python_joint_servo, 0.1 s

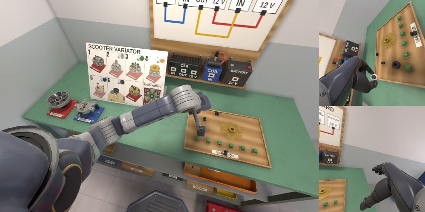R joints 97 50 -26 131 71 -100 27, 338 -410 1130, 46 15 -87, 81 -46 36, 96, tips 15 -12 123, 21 106 124, 4 106 125, -13 107 122, -28 104 102. L joints 15 45 -63 101 20 -82 1, 501 -11 916, 28 23 -93, -64 77 0, 8, tips 15 -31 124, 15 -64 125, 6 -45 63, -10 -42 56, -22 -42 51. Torso joints 568. Base. Head 18 52. Camera 104 22 1422, 59 19 -78, 31 -95 0
right.servo_j([1.690, 0.878, -0.449, 2.278, 1.245, -1.740, 0.475])
right.gripper.move(0.096)
right.move_thumb(0.015, -0.012, 0.123)
right.move_index(0.021, 0.106, 0.124)
right.move_middle(0.004, 0.106, 0.125)
right.move_ring(-0.013, 0.107, 0.122)
right.move_little(-0.028, 0.104, 0.102)
left.servo_j([0.261, 0.784, -1.106, 1.757, 0.343, -1.425, 0.025])
left.gripper.move(0.008)
left.move_thumb(0.015, -0.031, 0.124)
left.move_index(0.015, -0.064, 0.125)
left.move_middle(0.006, -0.045, 0.063)
left.move_ring(-0.010, -0.042, 0.056)
left.move_little(-0.022, -0.042, 0.051)
torso.move(0.568)
base.move(0.000, 0.000, 0.000)
head.move(0.315, 0.900)

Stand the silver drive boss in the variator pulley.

right.servo_j([1.690, 0.880, -0.449, 2.278, 1.245, -1.740, 0.475])
left.servo_j([0.375, 0.738, -1.066, 1.842, 0.362, -1.515, 0.060])
left.gripper.move(0.000)
left.move_thumb(0.017, -0.052, 0.118)
left.move_index(0.018, -0.044, 0.119)
left.move_ring(-0.011, -0.042, 0.056)
head.move(0.313, 0.899)
